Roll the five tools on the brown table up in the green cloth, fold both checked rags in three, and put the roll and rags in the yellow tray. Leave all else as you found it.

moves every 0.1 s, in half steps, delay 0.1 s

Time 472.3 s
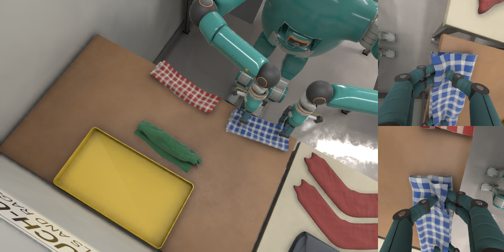C571 R566711332494599484532517593018t500482645i512517647m488517647e523655401 L604712320494598484468483407018t500518646i512483647m488483647e681646319

R501498504t500497500i500503500m500503500 L501500501t500501500i500499500m500498500
R501496507500502500500t500496500i500504500m500504500 L501498504500502500500t500503500i500497500m500497500
R501496507t500495500i500505500m500505500 L503498506
R503498506501502499500 L501498504t500503500i500496500m500497500
R504498507t500495500i500505500m500505500 L501498504500502500500t500502500
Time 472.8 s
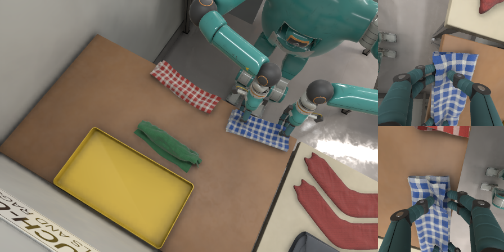C571 R567711334494599484533517593026t500478646i512521647m488521647e523655401 L604712321494598484467483407023t500521646i512481647m488481647e681646319

R503496509501502499500 L501498504t500503500i500497500m500497500
R501496507t500495500i500505500m500505500 L501498504
R503496506m500504500 L501498504500502500500t500503500i500497500m500496500
R503498506503502500500t500495500i500505500m500505500 L504500504m500497500
R501498507 L504500504t500503500i500497500m500497500
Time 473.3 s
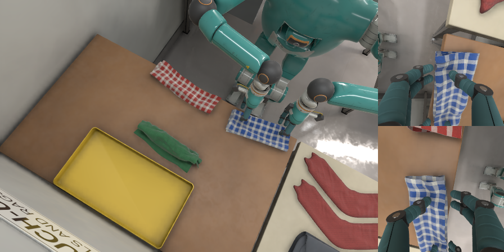C571 R568710336495599485534516593038t500472646i512527647m488527647e522654401 L605711322494598484465483408030t500524646i512477647m488477647e681645319

R503498509t500495500i500506500m500506500 L501498504500502500500m500498500
R503498509500502500500i500504500m500504500 L501498504497502500500t500502500i500498500m500498500
R503504506490506504500t500496500i500504500m500504500 L501502504489504506500e506490503
R501508504479508510500t500497500i500503500m500503500 L504508504481506510500t500502500i500498500m500498500
R501512504474508514500i500503500 L503508506476508512500
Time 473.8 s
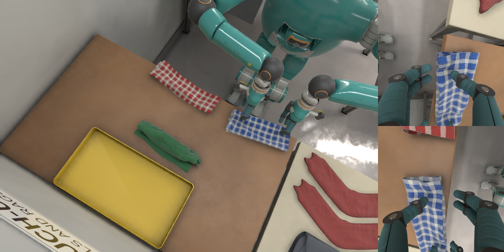C571 R568710337492598481537520591050t500466646i512533647m488533647e521654402 L605712323491597478464477410036t500527646i512474647m488474647e683644319

R501512504472508514500t500497500i500503500m500503500e493494510 L501508504473508512500e506502500
R501514504473508512500t500498500 L501510504476508512500e507506499
R501512504473508512500t500497500i500502500m500503500 L504510504476508512500t500501500i500499500m500499500e507508499
R503514506474510514500m500502500 L504510504476508512500e504508499
R503512506474510514500t500498500i500502500m500502500 L501508504476508512500t500501500i500498500m500498500
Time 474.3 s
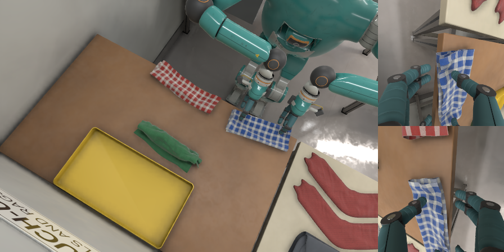C571 R568713338478588458539547579056t500463645i512536647m488536647e519654405 L606714324478588458461452421039t500529646i512472647m488472647e685645319

R503512503473508512500i500502500 L503508503474508511500t500501500m500499500
R501512504474506511500 L504510504477508511500
R501508501484504507500 L501506504486506508500
R500502500 L501502501494502503500
hold
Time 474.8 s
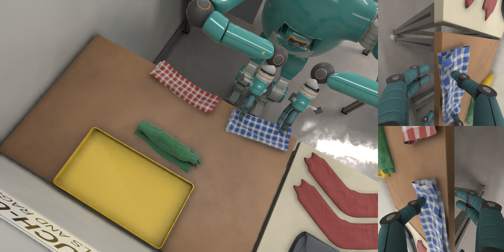C571 R569715338468576444538565566059t500461645i512538647m488537647e520657403 L606715325467576444462435434042t500530646i512471647m488471647e685649318

L500500500
R500500500t500501500i500499500m500499500 Lt500499500i500502500m500501500
R501502501t500504500i500497500m500497500 L497502500
R501506501t500503500 L497506500i500501500
R500508503t500506499i500495499m500495499 L499510499t500495499i500504499m500504499
R501508501t500502500i500497500m500497500 L500510497t500497500i500503500m500503500
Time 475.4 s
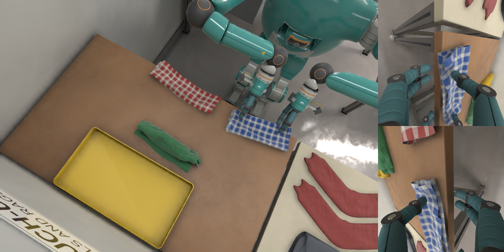C571 R569716339468576444538564566054t500464645i512535647m488535647e521658403 L606716324468576444462435434040t500529646i512472647m488472647e685649318

R503508503t500505500i500496500m500496500 L499508499t500494499i500505499m500505499
R503506503t500500501i500500501m500501500 L499506499501500499500t500498500i500503500m500503500
R501506501i500499500m500500501 L497504497t500495499i500504499m500504499
Rt500499500m500499500 L497500497t500489497i500509498m500508498
R500504500i500499500m500499500 L497498497t500499500i500501500m500501500
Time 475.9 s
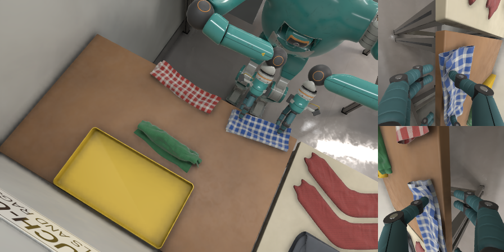C571 R569718339468576444538564566049t500467646i512532647m488533647e521659402 L605718324468577445461436434028t500523645i512478646m488478646e684650318

R501504501t500502500 L499498496t500494498i500506499m500505499
R500504503t500501500i500499500m500499500 L499500496t500501502i500500501m500500501
R500504503 L499500496t500501501m500500501
R500502500 Lt500492497i500507498m500507498
Lt500500501i500501501m500502501
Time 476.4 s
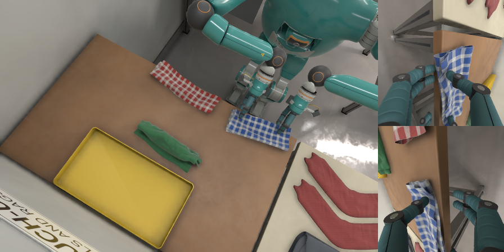C571 R569719340468576444538564566046t500468646i512531647m488531647e521660402 L605718323468577445461436434020t500519645i512482646m488481646e684650318

Lt500495499i500504499m500504499
Lt500491497i500507498m500507498
Lt500490497m500507498
Lt500495499i500504499m500503499
Lt500500501i500500501m500499501
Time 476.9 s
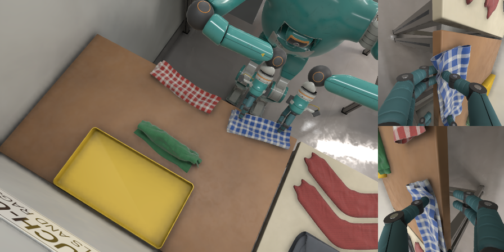C571 R569719339468576444538564566046t500468646i512531646m488531647e521660402 L605717323468577445461436434003t500510642i512490644m488490644e685650318

L500502500t500501501i500499501
Lt500502501i500499501m500498501
R500502500 Lt500502501i500499501m500498501
Lt500502501
R500502500 L500504500t500502501i500499501
R500502500 L500504500499498501500t500502501
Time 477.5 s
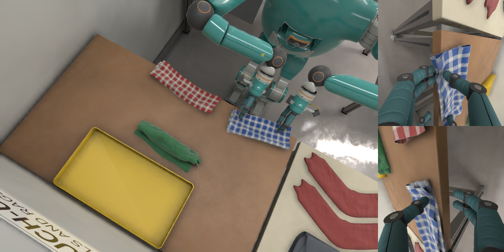C571 R569719339468576444538564566046t500468646i512531646m488531647e521660402 L605717323468577445461436434007t500512644i512488646m488487646e685650318

Rt500502500i500499500m500499500 L500502500i500499500m500499501
R501500501t500507498i500495499m500495499 L500500500500500500500t500502501i500498500m500498501
R501498504t500502500i500499500m500499500 Lt500503501
R501496504t500509498i500494499m500494499 L500502500i500498500
R501498504t500501501i500499501m500498501 Li500499500
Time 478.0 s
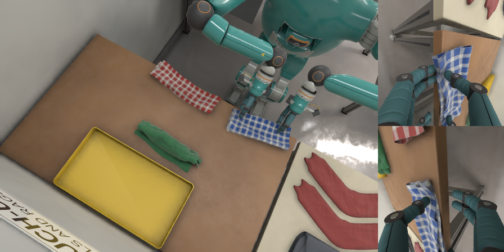C571 R569719340468576444538565566041t500471645i512529646m488529646e521660402 L605717323468576444462436434012t500515645i512486646m488485646e684650318

R503498503t500503500i500496500m500496500 L501500501
R503498503t500503501i500496501m500496501 Lt500499500i500501500m500501500
R501496501i500495500m500496500 Lt500494498i500504499m500504499
R501496501t500507498i500495499m500495499 L500502500t500498500i500501500m500501500
R501496504t500503500i500498500m500497500 L501502501t500493497i500505498m500506498
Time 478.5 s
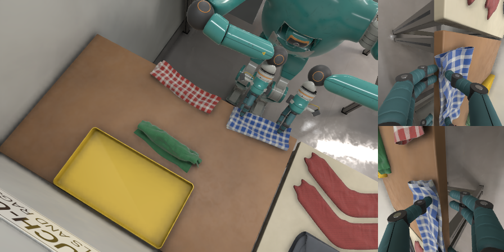C571 R570718341468576444538564566032t500475646i512524647m488524647e521659402 L605718323468576444462436434012t500515645i512486646m488486646e684651318

Rt500505500i500495500m500495500 Lt500499500i500500501m500501500
R503498503 L501502501t500493497i500505498m500505498
R503498503501500501500t500504500i500495500m500495500 Lt500487495i500509497m500509497
R503496503t500503499i500498499m500498499 L501502501t500481491i500514494m500513494
R501496504t500510497i500494498m500493498 Lt500481490i500513494m500513494
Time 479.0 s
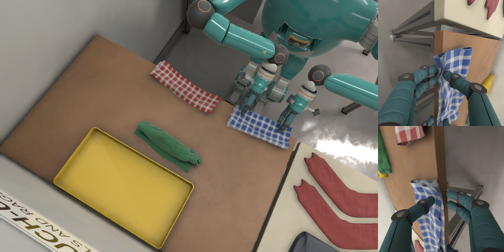C571 R570717342468577444538564566021t500480646i512518646m488518647e521659402 L605717324468576444462435434003t500511644i512491645m488492645e684651318

Rt500503500i500498500m500499500 L501504501t500483492i500512495m500512495
R501498501t500506498i500496499m500495499 L501504501t500482491
R503498503t500513494i500489496m500489496 L503502503i500512495m500513495
R503498503t500522488i500482492m500481492 Lt500480489i500513493m500514493
R503500503t500520490i500484493 Lt500480489i500514493m500515493
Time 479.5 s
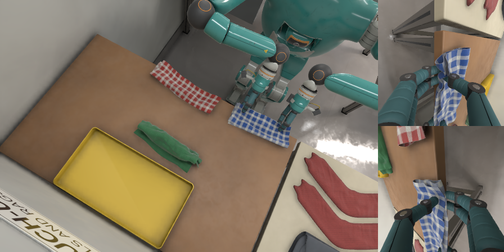C571 R571716343467577445538564566006t500489643i512512645m488511645e521658402 L606717324468576444462435434000t500509643i512494644m488493644e684650318

R500502503i500488495
Rm500488495 L501502501
Ri500488495
Rt500515492m500487495 L500504500
hold
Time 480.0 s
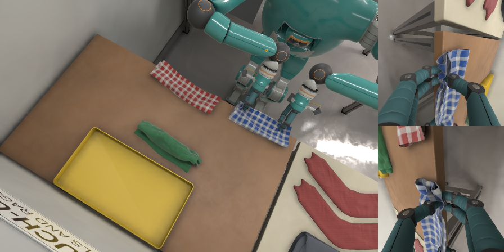C571 R571716343467577445538564567000t500494641i512507643m488507644e521658402 L606716324468576444462435434000t500509643i512494644m488495644e684650318

Ri500487495m500486494 Lt500480489
Rt500516492
Rt500516491
Rt500517491i500487494m500486494
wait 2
R499496499m500485493 L500498500
R500488497i500486493 L500490500500500500500
R501476499497500500500t500517490 L500478500499500501500t500480489
R500464497493500501500 L499466499497500503500
R494456494494500503500 L493458493497500503500
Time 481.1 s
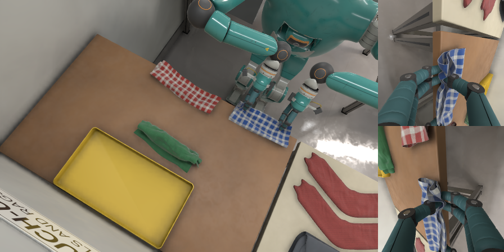C571 R571713343467576444538565566000t500494642i512507644m488507644e521657402 L606714324467576444462435434000t500508643i512494644m488495644e685649318

R486454489496500501500 L485454487496500501500t500480489
R480456483496500501500 L479454481496500501500i500514493
R478458480497500503500 L476456478496500501500e497474506
R476456478496502504500 L476458478496500504500m500514493e496476507
R476456478 L476458478496500504500
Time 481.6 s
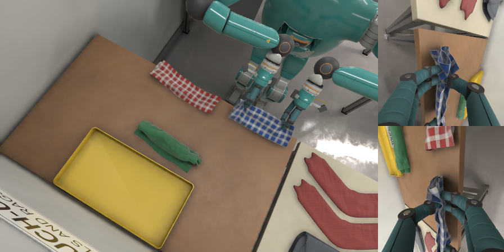C571 R567702339466573441537568563000t500494642i512507644m488507644e520650405 L601702320466573441463432437000t500508643i512494644m488495644e685643319

R473460478496500501500 L475458477496500501500
R473462476496500501500 L475460474496500501500
R473464473496500501500 L473466473
R473470470497500503500 L473472470497500503500
R471476464 L472476466
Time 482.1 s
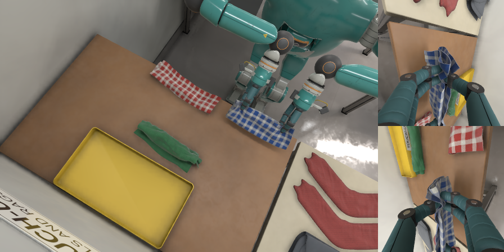C571 R560690333464570438536571560000t500494642i512507644m488507644e518646409 L595691313465571439465429439000t500508643i512494644m488495644e683639321

R468480461499500501500 L471480461e489492503
R469484460 L469482460499500501500
R469486460497500500500 L469484460
R471486459 L471486459
R469486457 L469486457499500501500
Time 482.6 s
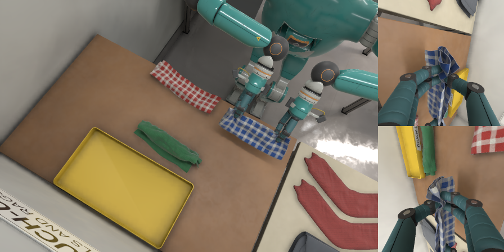C571 R552685322464569437535572559000t500494642i512507644m488507644e518645409 L587686303464569438466428440000t500508643i512494644m488495644e680638321

R469484457499500501500e506494494 L468484459
R468484459e509492492 L468484459
R468484459 L469484460499502501500
R468486459497500500500 L471484459
R471486459 L468486459499500501500
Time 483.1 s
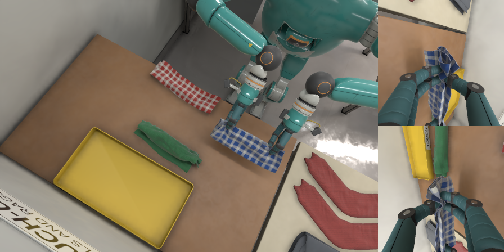C571 R544681311463568437535573559000t500494642i512507644m488507644e520644407 L578682292463569437466427440000t500508643i512494644m488495644e674639321

R471486459499500501500 L469486460e472498505
R472486463 L472486463497500500500e473494507
R476488467 L476486467
R483492477 L482492479499500501500
R490496487 L490496487
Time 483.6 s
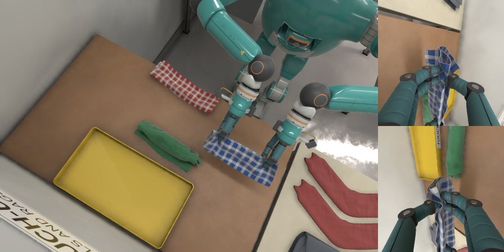C571 R536677300463568436534574558000t500494642i512507644m488507644e523645403 L571678281463568436466426441000t500508643i512494644m488495644e667639322

R496498493
hold
L500500500
hold
R499500501
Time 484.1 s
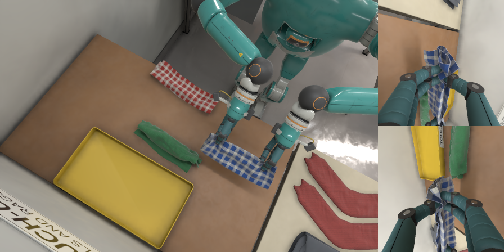C571 R535676298463567436534574558000t500494642i512507644m488507644e523645403 L569678279463567436466426442000t500508643i512494644m488495644e666639322

hold
hold
R500500503
hold
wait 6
B502498500
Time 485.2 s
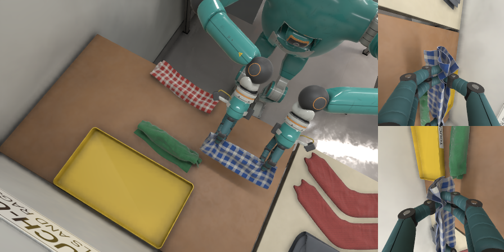C571 R535676299463567436534574558000t500494642i512507644m488507644e523645403 L569678279463567436466426442000t500508643i512494644m488495644e666639322

B506495500
B511490500
B516485500
B521481500
B525477500
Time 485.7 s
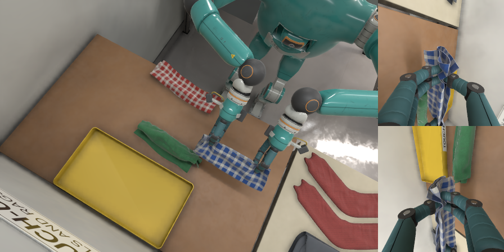C571 R528676297463567436534574558000t500494642i512507644m488507644e517645401 L563678277463567436467426442000t500508643i512494644m488495644e660639321

B529473500
B532469500
B535467501
B537465501
B538464500
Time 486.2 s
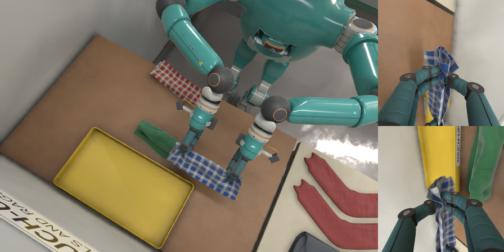C571 R506676290463567436534574558000t500494642i512507644m488507644e496645395 L540678270463567436467426442000t500508643i512494644m488495644e639639314

B539463500
B539463500
B539463500
B539464500
B537465500
